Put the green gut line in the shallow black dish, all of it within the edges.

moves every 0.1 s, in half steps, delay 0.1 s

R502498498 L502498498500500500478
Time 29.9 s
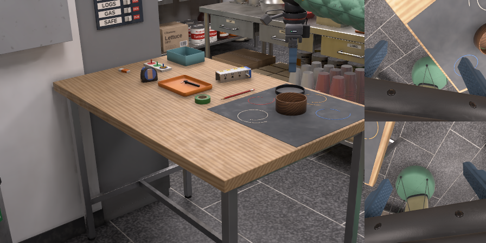C522 R653601738500600500522500598110e754567813 L578606611500600500522500598110e659571515

L505500507500504500500
L508504522500508500460
L512514551500518500464
L517524581502530500463e466512560
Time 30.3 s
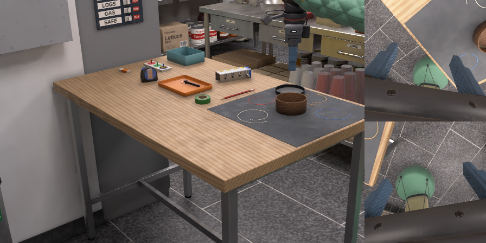C522 R653601738500600500522500598110e754567813 L579607615500600500526500597070e658571516

L521532598502536500500e464512570
L522536604500540500476e462516578
L523540602500540500500e462520580
L521542598502538500477e464524579
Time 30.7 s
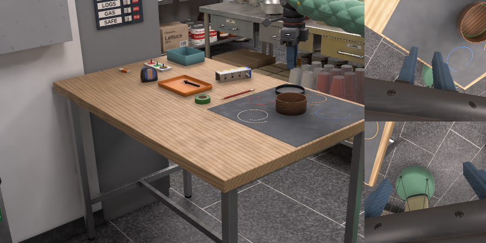C522 R653601738500600500521500598110e754567813 L583615636500600500551500586022e652572528

L520546594502538500500e466528579
L520554594500540500500e465536583
L519560587500538502500e468538577
L520568585502538500500e471542576
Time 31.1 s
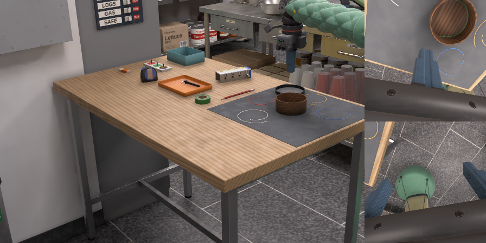C522 R653601739500600500521500598110e754567813 L587626657500600500574500568000e646576543

L516570573502536500500e474544568
L513568556500534500500e478546559
L509554536502526500500e483538544
L508538522502516500500
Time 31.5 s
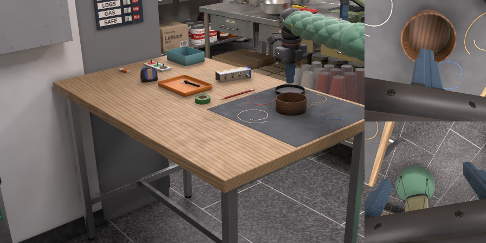C522 R653601739500600500521500598110e754567813 L589642672501600500589500546000e641584555

L503516507
R503496496 L502506500500502502500
hold
L502496498
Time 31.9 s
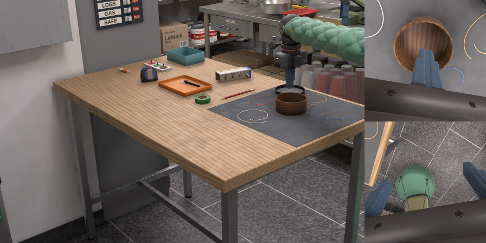C522 R653601738500600500522500598110e754567813 L590646674500600500591500542000e640586557

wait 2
L503496496
L503494495
L503494495
hold
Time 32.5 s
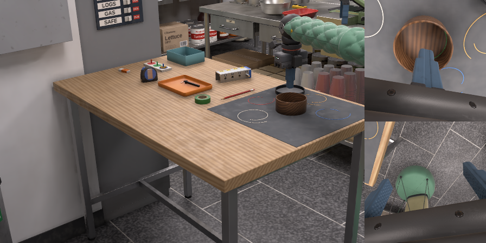C522 R653601738500600500521500598110e754567813 L590645674500600500591501542000e640586557

hold
L496508507502500500500
L493522517504500501500
L490544520506498501500
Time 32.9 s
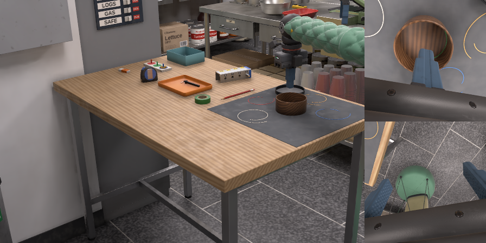C522 R653601738500600500521500598110e754567813 L590646674499600500591500542000e640587557

L490558520505498503500
L493560513e491538525
L496550507502500502500e494528521
L499534504
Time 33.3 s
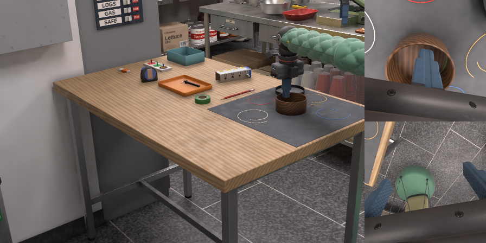C522 R653601738500600500521500598110e754567813 L587657679498600503590500543000e638593560

L502520502
L500510502
L500506502
L500506502
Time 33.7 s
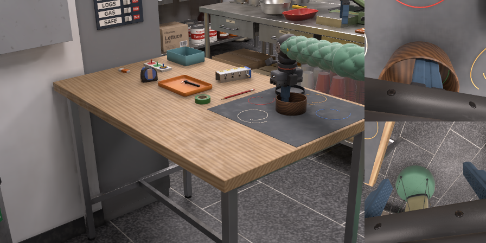C522 R653601738500600500521500598110e754567813 L587663680498600503590501543000e637596561

L500506500
hold
hold
L496498489496500501500
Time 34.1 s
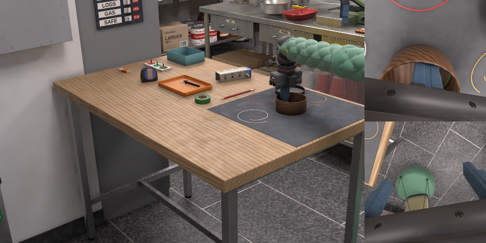C522 R653601738500600500521500598110e754567813 L587665680498600504590501543000e637597562

L490498480489500502500
L489498471484500501500
L494496466482500497500
L499496465482502490500
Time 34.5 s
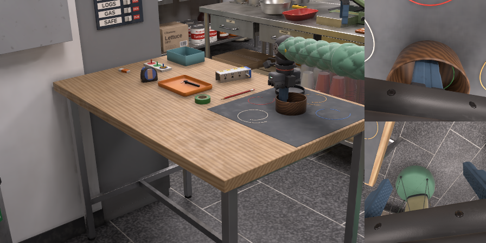C522 R653601739500600500521500598110e754567813 L585664676498600495590504542000e637595563

L502498470482508486500
L502498480484516478500e495512548
R502496498 L502498490489524475500e496514550
L505496495489538482500
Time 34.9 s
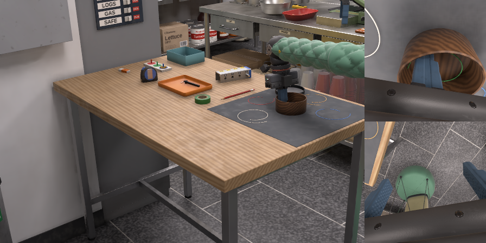C522 R653601738500600500521500598110e753567813 L585664671509598483594497534000e637595567

L508496491487550493511
L510496490490564500500
L507496487494572501518e500496512
L501498486502570500500e502494492
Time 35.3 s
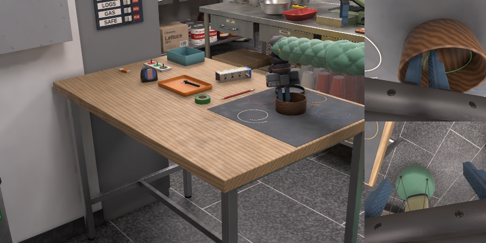C522 R653601739500600500521500598110e754567812 L586664670506596472600493495019e637594571

L496500487512564500500
L496502491527540497500
R501496496 L497502493538520493500
L499502494534506491500
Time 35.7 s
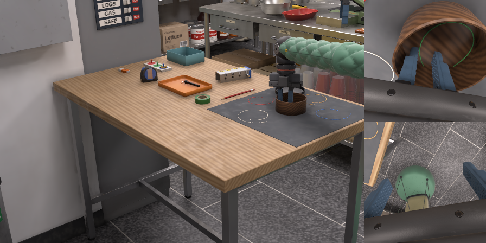C522 R653601739500600500522500598110e753567812 L585664668497599485590496457022e638594563

L501502496524500492500
L499500504513494496500
R504498501 L495500507504488499478
L491500506500488500500
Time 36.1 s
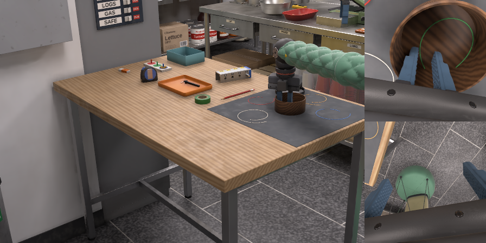C522 R653601738500600500521500598110e754567813 L584665669501600500590499457022e638600554

L491500502500490500500
R501496494 L496498499
R501496494
hold
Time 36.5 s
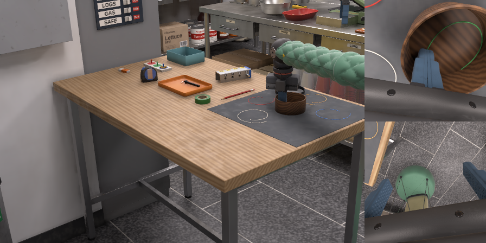C522 R653601738500600500521500598110e754567813 L583665670501600500593499463000e638600555

hold
hold
hold
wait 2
L501484496e500492512
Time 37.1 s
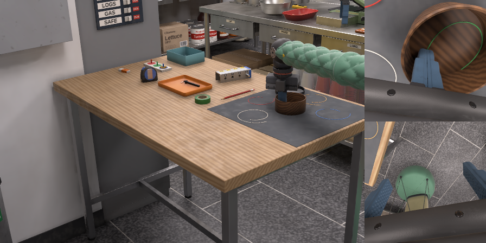C522 R653601739500600500521500598110e754567813 L583665670501600500593499463000e638600555

L501462496e502484509
L503428495e502476509
L505404493e504468509
L505388495e506460511
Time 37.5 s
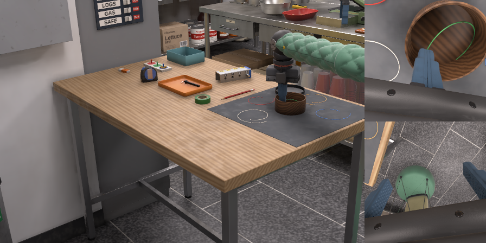C522 R653601739500600500521500598110e754567813 L583655669501600500593499463000e638596555

L507388497e504462519
L509388506e507454526
L511396516
L515404538
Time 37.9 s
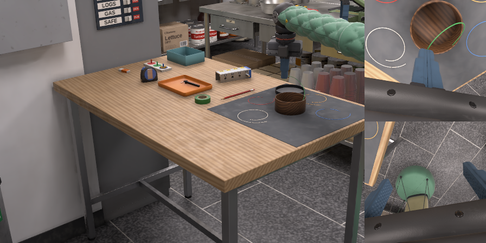C522 R653601738500600500521500598110e754567813 L584631670501600500593499463000e640585555

L519424561
L524454584e498482593
L526482597500500502500e498492602
L525506599e498508602
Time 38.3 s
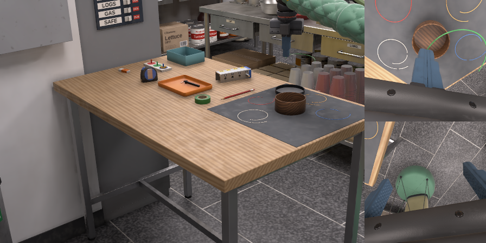C522 R653601739500600500521500598110e754567813 L588618685501600500593499463000e641577568

L526522597e498520602
L523530588e500524594
L522532576e499528586
L517530560e502526572
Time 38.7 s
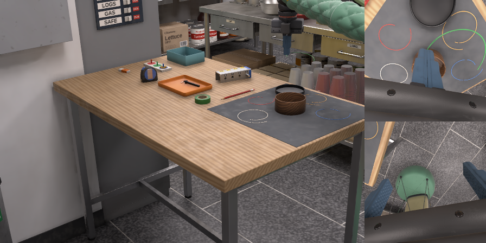C522 R653601739500600500521500598110e753567812 L592624705500600500593499463000e641578587

L513528547
L508518530
L507510516
L505502505
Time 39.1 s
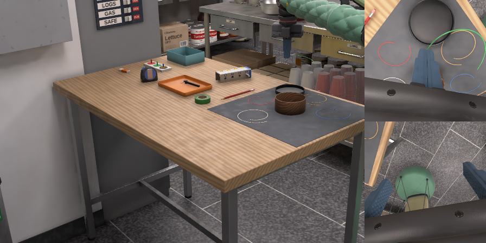C522 R653601739500600500521500598110e753567812 L595629715500600500593500463000e641581596

hold
hold
hold
L482520507507498518500
L465544513514498533500
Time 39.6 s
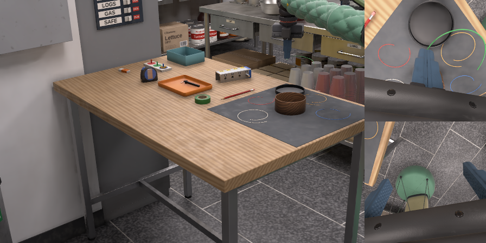C522 R653601739500600500522500598110e753567812 L595630716500600500593500463000e641582597

L463554513517500540500
L467556512517500540500e493522486
L474556509514500533500e493522493
L480554506511500527500
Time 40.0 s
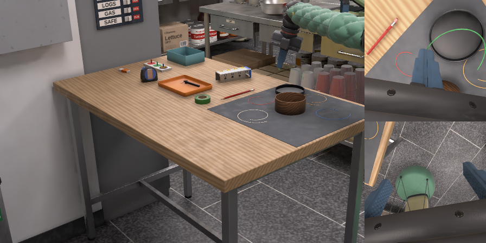C522 R653601738500600500521500598110e753567812 L587641719474596510589528465000e640584592

L489552504507500516500
L500548498502500502500
L529532485498500491500
L554524476493500484500e496520499
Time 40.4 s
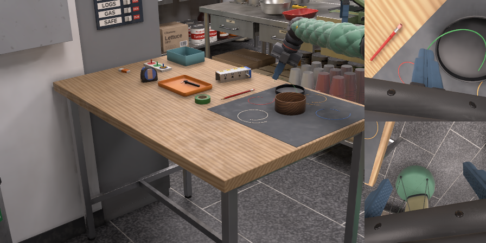C522 R653601739500600500521500598110e753567812 L584653720463592514586540467000e639588590

L542526482487500471500e497530524
L518536493484500458500e499548559
L504538503484500456500
L501530504487500463500
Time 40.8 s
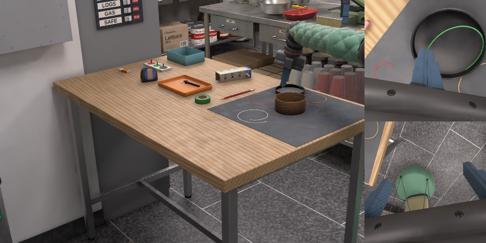C522 R654601738500600500521500598110e753567813 L592659717482598507592519464000e638593592

L502510500492500480500
hold
L503492495500500500500
hold
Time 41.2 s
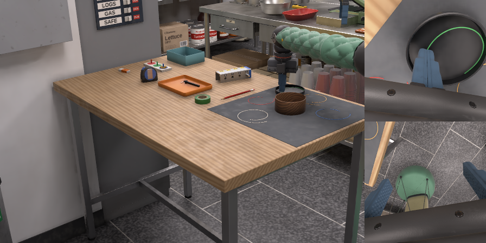C522 R653601739500600500521500598110e753567812 L592664718500600500593500464000e638598599

L500498498
L500498500500500500512
L500498498
hold
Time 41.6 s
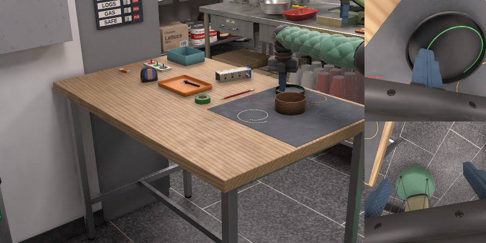C522 R653601739500600500522500598110e753567812 L592664718500600500593500464000e638599599

hold
L502496498498500502500
L500496498484500507500
L502494498469498512500
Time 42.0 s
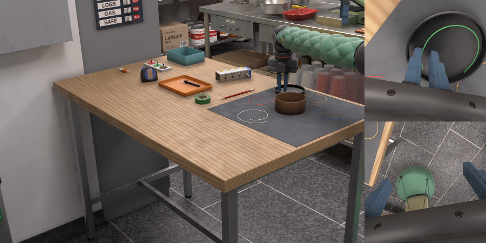C522 R653601738500600500521500598110e753567812 L592664718500600500593500464012e638598600

L504494501465490513500e525484589
R502496498 L504496499469478510500
L503494496481454504500
L501494496494434501500e514520552
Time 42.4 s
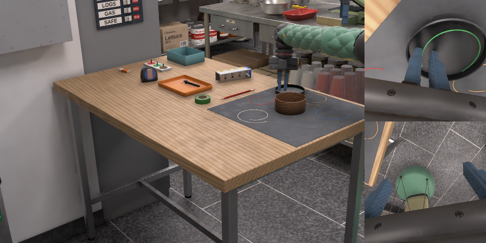C522 R653601739500600500521500598110e753567812 L592664718493597477596500472012e642594613

L499496494498424500500
R501496496 L503494496500430500500
L504496499500456500500
hold
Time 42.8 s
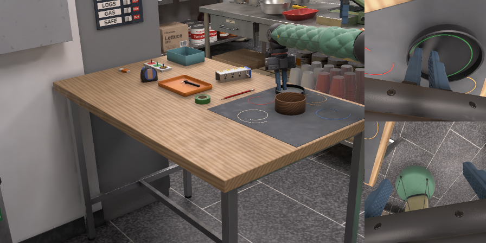C522 R653601738500600500521500598110e753567812 L591663718506596474597500523012e643596618

hold
L502496498
L500494498
L500484498504500501500
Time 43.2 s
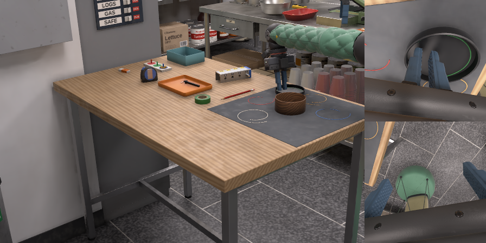C522 R653601739500600500522500598110e753567812 L592663718508596474596500529012e643596618

L503470496507500504540
L505444495511500504540e500480488
L508418491515500505540e499468475
L511408484519500506540e496464458
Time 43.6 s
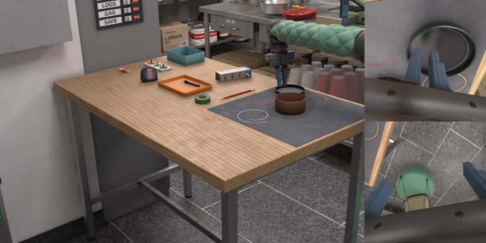C522 R653601738500600500521500598110e753567812 L592657718506597478596500529019e643593614

L517412477521500506500e492470445
L521418467520500504500e494470438
L524424462520500504500
L520446469516500503500
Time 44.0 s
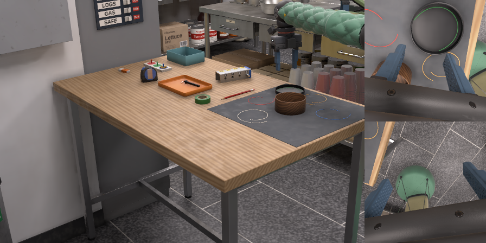C522 R653601738500600500521500598110e753567812 L595639713502600493596500529059e642582599

L514464478510500502500
L508484489
R502498500
hold
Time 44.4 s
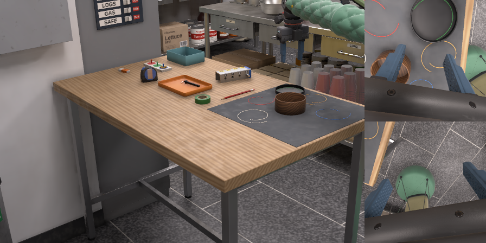C522 R653601738500600500521500598110e753567812 L598631709500600500596500529059e641579589

R503496496
hold
L503496496
L503496496
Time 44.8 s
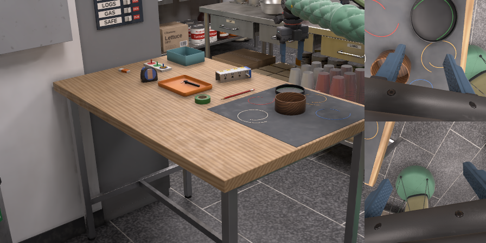C522 R653601739500600500521500598110e753567812 L598631709500600500596500529059e641579589

hold
hold
hold
hold
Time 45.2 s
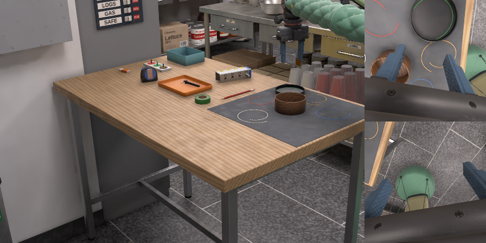C522 R653601739500600500521500598110e753567813 L598631709500600500596500529059e641579589

hold
hold
hold
hold
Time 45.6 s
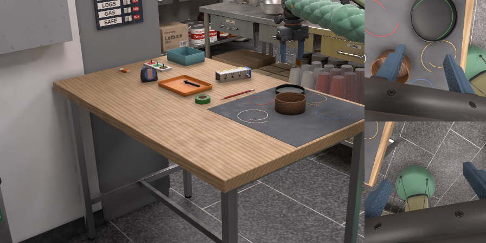C522 R653601739500600500522500598110e753567813 L598631709500600500596500529059e641579589

done
